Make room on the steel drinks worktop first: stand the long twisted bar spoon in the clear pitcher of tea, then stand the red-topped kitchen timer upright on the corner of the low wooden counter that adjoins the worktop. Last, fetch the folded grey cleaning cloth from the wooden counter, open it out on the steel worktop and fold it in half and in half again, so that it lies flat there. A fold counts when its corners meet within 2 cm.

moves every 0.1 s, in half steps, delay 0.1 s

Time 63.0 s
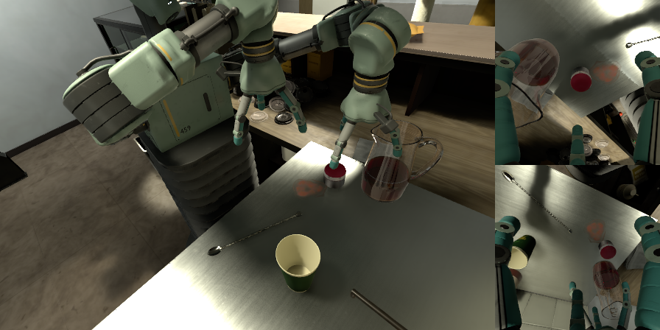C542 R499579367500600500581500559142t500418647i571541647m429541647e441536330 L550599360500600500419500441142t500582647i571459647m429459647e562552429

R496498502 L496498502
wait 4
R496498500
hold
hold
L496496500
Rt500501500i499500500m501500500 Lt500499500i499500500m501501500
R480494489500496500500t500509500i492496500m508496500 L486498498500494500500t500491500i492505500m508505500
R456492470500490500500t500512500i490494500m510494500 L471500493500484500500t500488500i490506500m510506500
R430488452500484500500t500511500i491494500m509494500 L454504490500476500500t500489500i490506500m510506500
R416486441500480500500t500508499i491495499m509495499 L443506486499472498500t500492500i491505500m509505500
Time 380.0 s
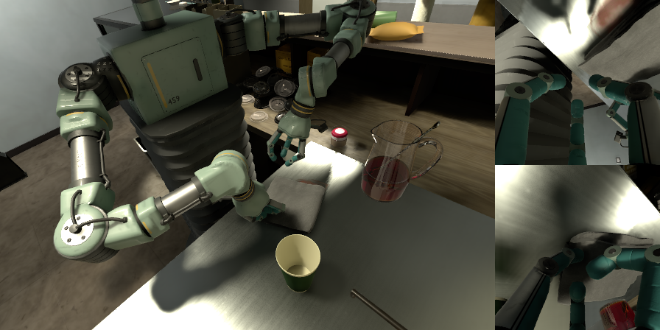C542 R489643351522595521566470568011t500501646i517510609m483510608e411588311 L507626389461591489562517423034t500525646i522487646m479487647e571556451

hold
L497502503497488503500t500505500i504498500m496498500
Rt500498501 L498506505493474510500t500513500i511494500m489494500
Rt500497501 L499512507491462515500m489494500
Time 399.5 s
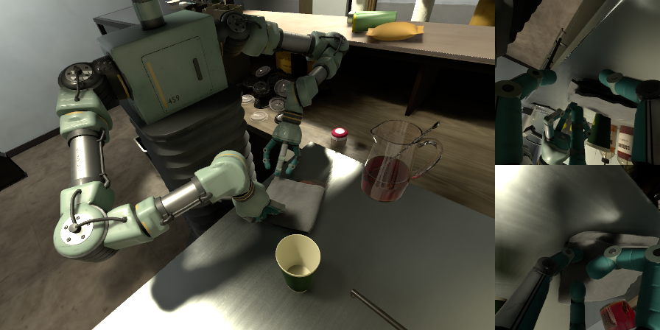C542 R489643351522595521566470568010t500500647i517510609m483510608e411588311 L505640392463578450586549513060t500539647i533481646m467481647e563583481

L515500509488514492500
hold
hold
hold
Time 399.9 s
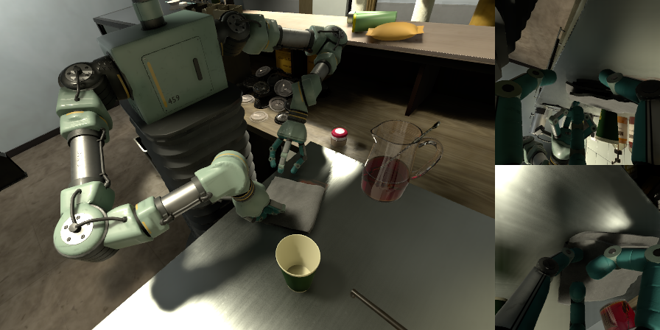C542 R489643351522595521566470568010t500500647i517510609m483510608e411588311 L507640393462577448588547505060t500539647i533481646m467481647e563581484

hold
L496480491509504491500
L498462481520508480500e521496425
L498450470526512471500e528492387
R496500502502500499500 L497450464531512466500
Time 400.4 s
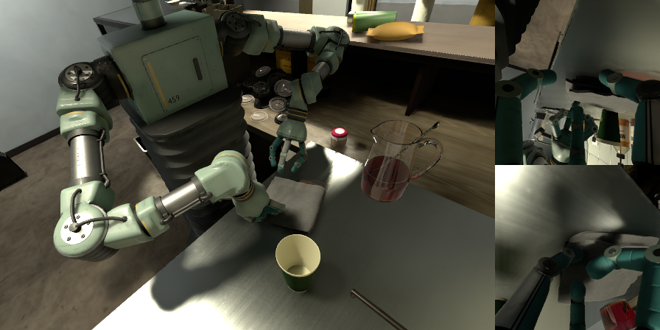C542 R489643351522595521566470568010t500500647i517510609m483510608e411588311 L508636391467583455592540505060t500539647i533481646m467481647e565581476

R496500502t500497501 L495464459534512467500
L491478456534510469500
L491492451537508470500
L490500448537506470500
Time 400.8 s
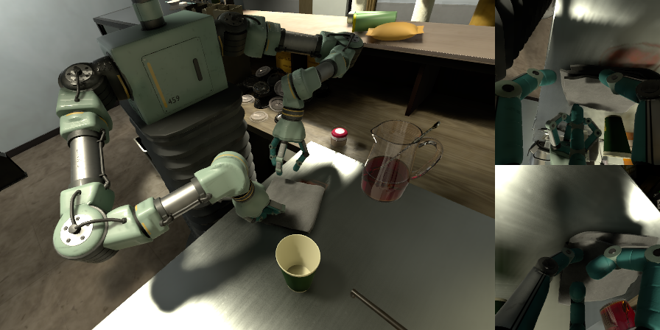C542 R488643351522595522566469568010t500500646i517510609m483510608e411589311 L507633384479594473597523505060t500539647i533481646m467481647e567579451

L489506446537506470500
L487508447535506471500
L488512453532506473500
L490516463527506477500
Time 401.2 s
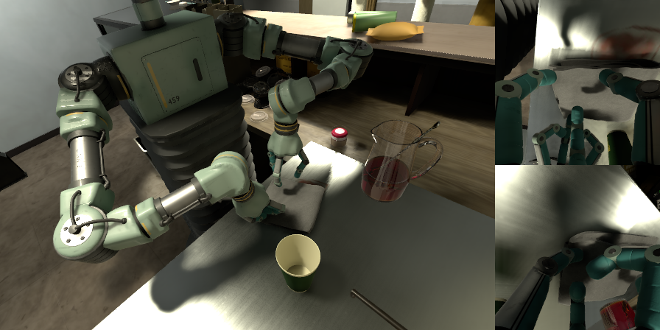C542 R488643351522595522566469568010t500500646i517510609m483510608e411589311 L506634376494599492600507504060t500539647i533481646m467481647e563575427

L494520476
Rt500496502 L495524489
R499500503 L498524496
L498526501
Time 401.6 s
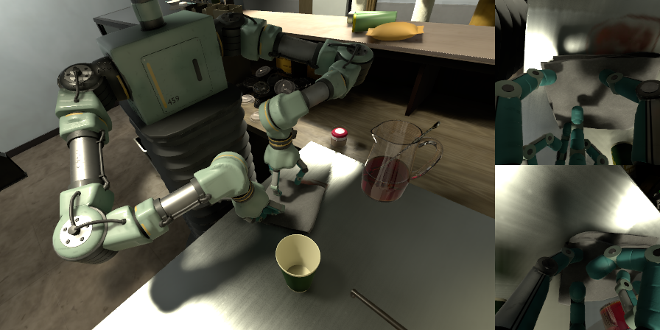C542 R488643351522595522566469568010t500500646i517510609m483510608e411589311 L506638373500600500600500503060t500539647i533481646m467481647e560575418

L498526501500500500500
Rt500497502 L498526501
hold
Lt500499500
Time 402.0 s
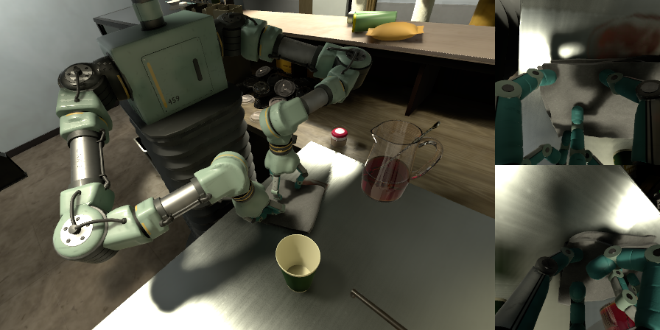C542 R488643351522595522566469568010t500500647i517510609m483510608e411589311 L506642373500600500600500503060t500539647i533481646m468481646e559578418

hold
R499498503
R499490503 L499492503
R498478501 L499484503t500499499
R496468502 L498474501m499499500
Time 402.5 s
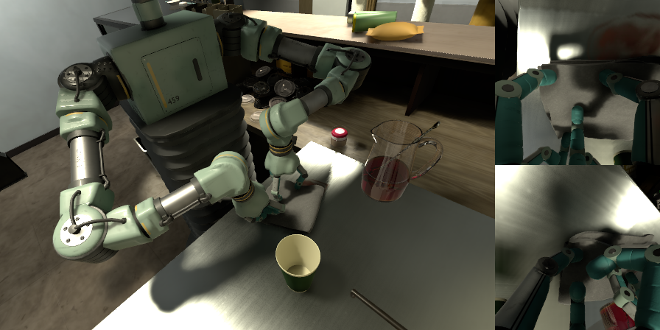C542 R488643351522595522566469568010t500500647i517510609m483510608e411588311 L506642373500600500600500503060t500538647i533481646m468481646e559577418

R494462501t500498501 L499470503
R483460497498500501500t500500499 L500464504496500502500
R471458489497500503500t500502499 L504460509494500505500
R457458482494500505500 L511456515488500508500
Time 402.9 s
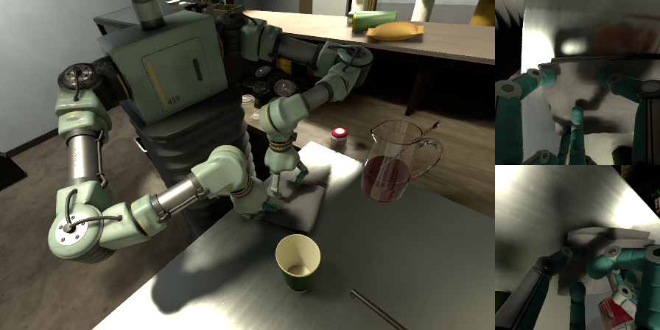C542 R487638351522595522567469568012t500498648i517510609m483510608e410585309 L506638373500600499600500503060t500537646i533481646m467481646e560575419

R448458477494500505500t500502499 L515452519485500511500
R443460475494500507500 L519450522482500513500m500501500
R445462474494500507500 L519452522480500513500
R457472482 L513466518485500511500
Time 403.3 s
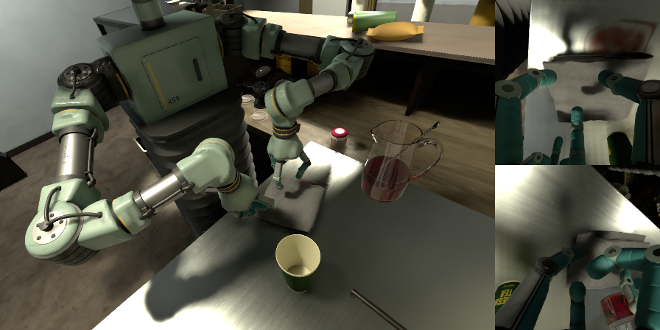C542 R479631347519596519567474569010t500500646i517510609m483510608e404579306 L508631376494599491600506503060t500537646i533481646m467481646e565573429

L508480512
hold
hold
hold
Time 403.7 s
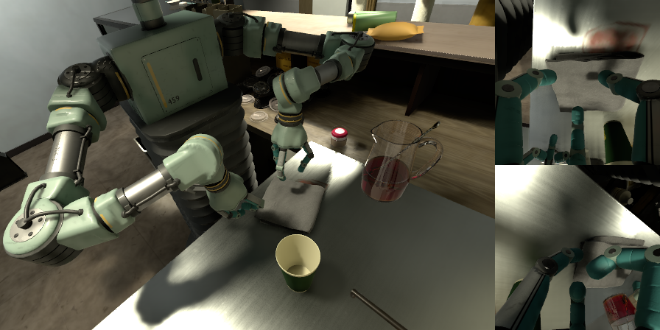C542 R475629345517597517568476569010t500500646i517510609m483510608e402577306 L510627377490598486599510502060t500537646i533481646m467481646e566572434

hold
R475478483494500505500 L516476510503500497500t500510500i508495500m493495500
R451458465489500509500 L533456520508500494500t500518500i515491500m485491500
R431440448486500513500 L549438526511500491500t500525500i521487500m479487500
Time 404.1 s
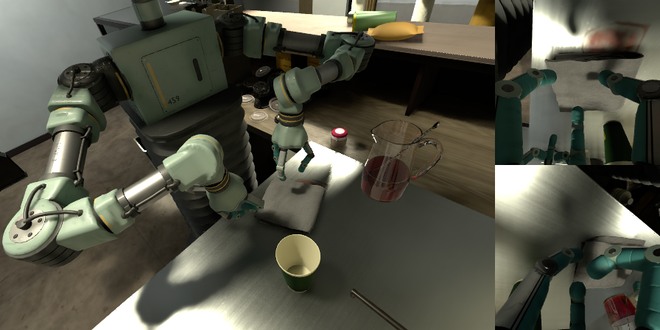C542 R474628344516597516568477570010t500500646i517510609m483510608e400574305 L511626378490599487599510502067t500542646i536479646m464480646e567570435

R423436445485500515500 L554432528511500491500t500526500i524486500m476486500e517428528
R419434442485500515500 L557430529513500490500t500527500i525486500m475486500e515430528
R419434442483500516500 L559430528514500492500t500520500i519489499m481489499e510434528
R419434442483500516500 L560430530514500492500t500511500i511494499m489494499e508438527
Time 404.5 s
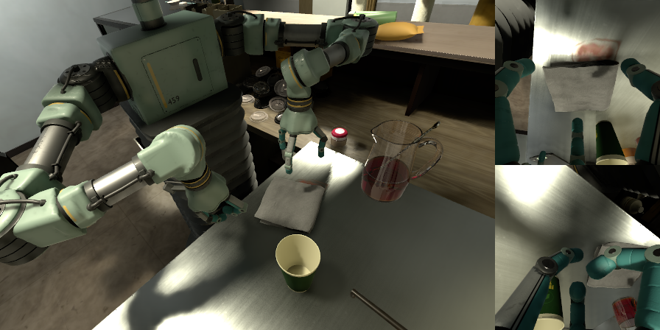C542 R462618334508599508569488571010t500500646i517510609m483510608e392563302 L520616382496600493600505503133t500575647i564463647m435463647e569559440

R425436446485500515500 L556432527512500492500
R445456461490500511500 L540452521510500493500t500502500
R466472478 L522472514t500501500
R486486493497500503500
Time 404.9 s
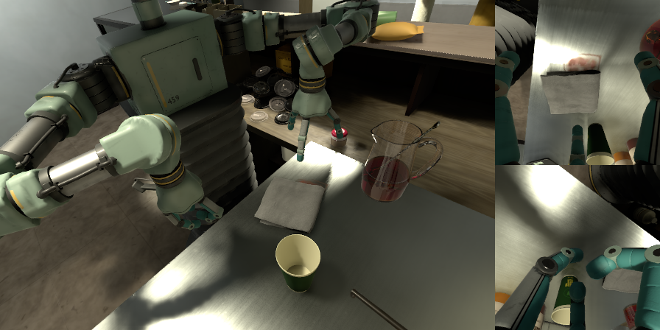C542 R451610326501600501570499571010t500500646i517510609m483510608e384554302 L528607386499600499600501503142t500582646i571459646m429459646e570552444

hold
hold
hold
hold
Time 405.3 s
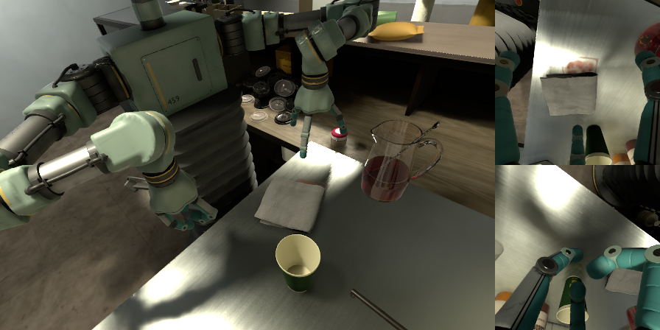C542 R450609325500600500570500571010t500500646i517510609m483510608e384553302 L529606387500600500600500503142t500582646i571459646m429459646e570552444

hold
hold
L499498503
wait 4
Rt500496502i500500503m499500504
Rt500476507i508504520m492505521
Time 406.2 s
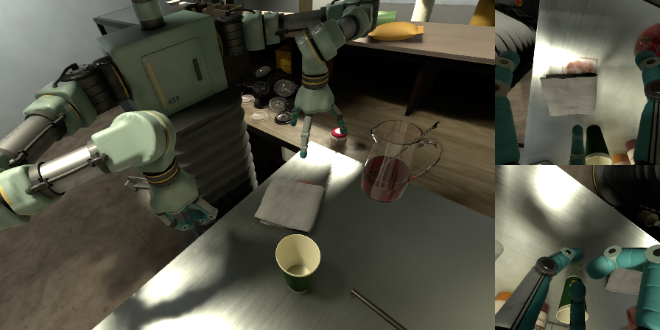C542 R450609326500600500570500571010t500500646i517510609m483510608e384553302 L529606387500600500600500503142t500582646i571459646m429459646e570552444

R498498501t500452509i529516537m471517537
Rt500433501i543525534m457525534
Rt500441495i546527519m454527519
Rt500462492
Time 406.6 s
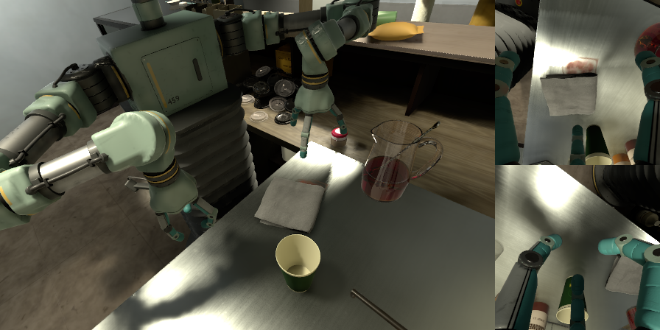C542 R450609325500600500570500571094t500445654i548528647m452528647e384553302 L529606387500600500600500503142t500582646i571459646m429459646e570552444

Rt500482494i516509498m485509498
Ri505503499
hold
Rm499500500
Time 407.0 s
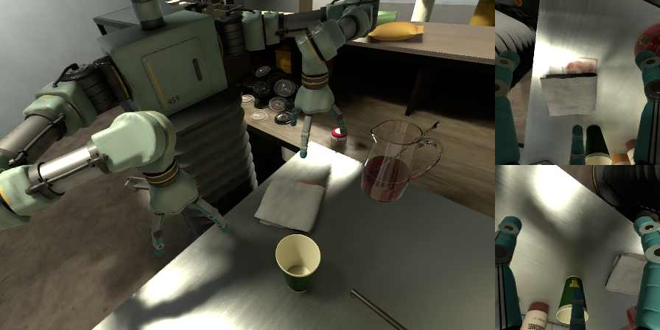C542 R450609325500600500570500571142t500418647i571541647m430541647e384553302 L529606387500600500600500503142t500582646i571459646m429459646e570552444

hold
hold
hold
hold
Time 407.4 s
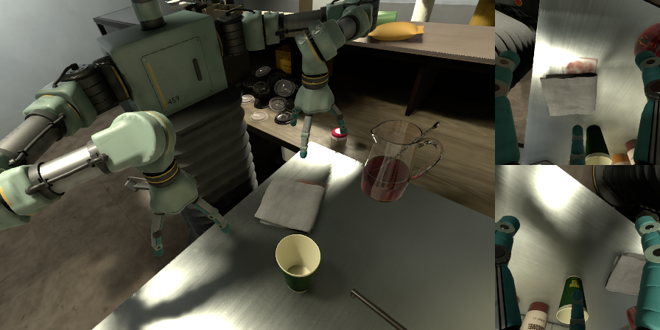C542 R450609325500600500570500571142t500418647i571541647m429541647e384553302 L529606387500600500600500503142t500582646i571459646m429459646e570552444

hold
hold
hold
hold
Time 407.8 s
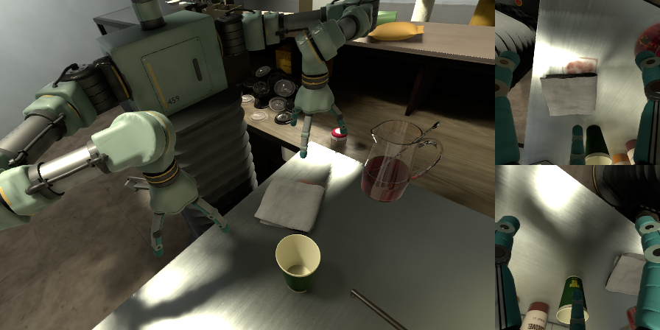C542 R450609325500600500570500571142t500418647i571541647m429541647e384553302 L529606387500600500600500503142t500582646i571459646m429459646e570552444

done
